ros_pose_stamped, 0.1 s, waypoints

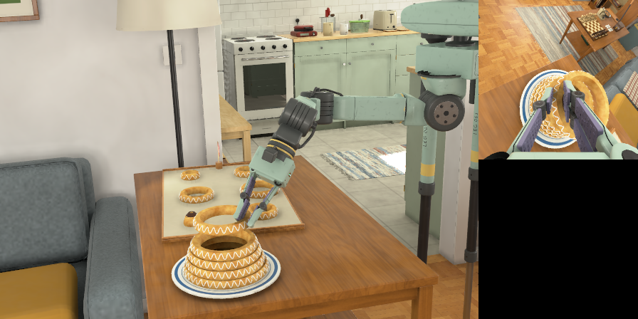R 962 132 146, 65 12 -75, 54 -76 35, 18. Base. Camera 1523 1100 614, -47 -83 -29, -86 51 -5
pose: {position: {x: 0.9616, y: 0.1315, z: 0.1456}, orientation: {x: 0.874, y: 0.336, z: 0.345, w: 0.066}}
gripper: {position: 0.0177}
base: {forward: 0.0000, left: 0.0000, turn_left: 0.000}

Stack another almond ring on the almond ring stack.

pose: {position: {x: 0.9619, y: 0.1360, z: 0.1316}, orientation: {x: 0.872, y: 0.340, z: 0.346, w: 0.066}}
gripper: {position: 0.0137}
base: {forward: -0.0001, left: 0.0000, turn_left: 0.000}
